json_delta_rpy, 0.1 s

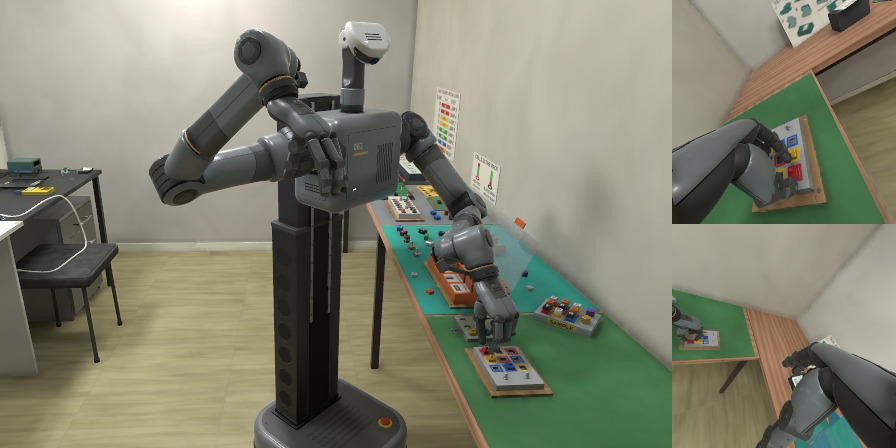R 353 -459 434, 0 0 -100, 100 0 0, 96, tips 17 -13 122, 29 106 123, 6 107 125, -18 107 121. L 554 -111 43, 1 -2 -100, -92 40 -1, 10, tips 17 -28 124, 25 -66 124, 6 -44 74, -13 -40 66. Base. Camera 918 -1036 644, -62 71 -34, 74 67 2

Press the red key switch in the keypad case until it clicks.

{"left": {"position": {"x": -3.0, "y": 2.4, "z": 4.8}, "rotation": {"roll": 1.1, "pitch": 1.0, "yaw": 0.0}, "index": {"index_x": 0.1, "index_y": 1.1, "index_z": 0.3}}}
